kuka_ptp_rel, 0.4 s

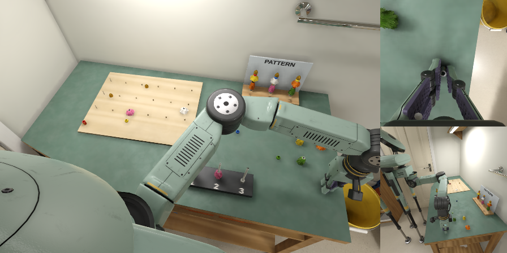R joints 18 101 95 82 79 87 81, 530 -504 21, 0 0 -100, 0 -100 0, 9. Torso joints 574. Base. Camera 178 -151 738, 56 15 -82, 22 -97 -2

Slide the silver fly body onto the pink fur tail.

PTP_REL {A1 -0.34, A2 0.98, A3 -0.87, A4 0.13, A5 -0.82, A6 0.96, A7 0.08}
GRIP(0.3)
